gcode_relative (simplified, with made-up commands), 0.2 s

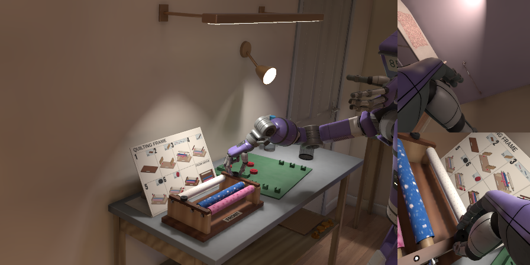R 608 -213 121, 0 0 -100, 100 -7 0, 20, tips 16 30 124, 24 64 125, 6 65 125, -10 42 57. L 407 301 589, 96 -27 0, -26 -93 28, 96, tips 15 12 123, 21 -106 124, 4 -106 125, -13 -107 122. Base. Camera 917 1402 805, -9 -95 -30, -100 8 4

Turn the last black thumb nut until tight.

T1 G91 G1 X0.0 Y0.0 Z0.0 A0.0 B0.0 C0.0 S4.9
T1 M100 (thumb) 0.1 -3.3 1.0
T1 M100 (index) 0.5 1.4 0.7
T1 M100 (middle) 0.1 1.4 1.1
T1 M100 (ring) 0.0 1.0 1.3
